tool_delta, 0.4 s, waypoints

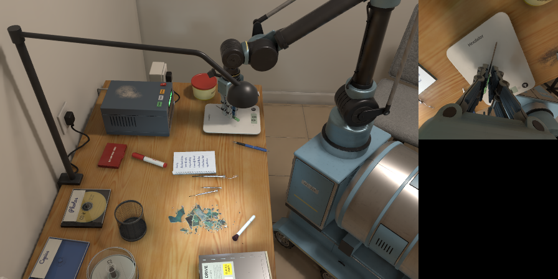R 76 948 1121, 0 100 0, 74 0 68, 9. Camera 1011, 0 70 71, 100 0 0

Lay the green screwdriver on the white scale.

R503506522499500500498
